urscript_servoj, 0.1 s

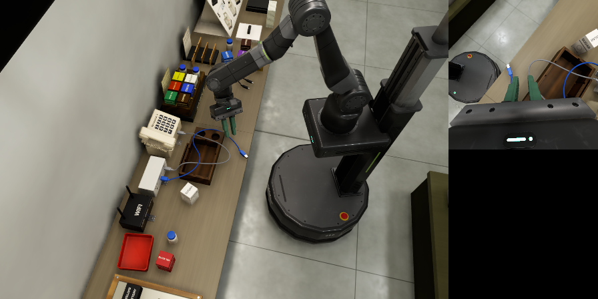R joints -1 39 86 34 66 51, 517 68 123, -10 51 -85, 93 36 10, 18. Torso joints 465. Base. Camera 627 832 1253, -6 -52 -85, -99 11 0
servoj([-0.0160, 0.6799, 1.4975, 0.5977, 1.1503, 0.8913])
rq_move(214)
set_torso([0.465])
set_base([0.000, 0.000, 0.0000])

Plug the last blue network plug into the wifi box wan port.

servoj([-0.0462, 0.7090, 1.4829, 0.5007, 1.2098, 0.8488])
set_base([0.000, 0.000, -0.0001])
